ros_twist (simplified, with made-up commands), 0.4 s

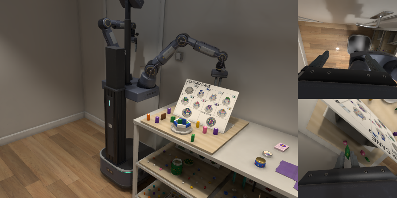R 247 -692 262, -1 3 -100, -66 75 3, 17. L 269 266 400, 0 0 -100, 0 -100 0, 110. Base. Camera -1333 -1413 776, 70 62 -36, 67 -74 4

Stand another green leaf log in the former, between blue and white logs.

right_twist: {linear: {x: -0.115, y: 0.082, z: 0.207}, angular: {x: 0.05, y: 0.00, z: 0.40}}
right_gripper: {position: 0.013}
left_twist: {linear: {x: 0.000, y: 0.000, z: 0.000}, angular: {x: 0.00, y: 0.00, z: 0.00}}
left_gripper: {position: 0.110}
cmd_vel: {linear: {x: 0.000, y: 0.000}, angular: {z: 0.000}}
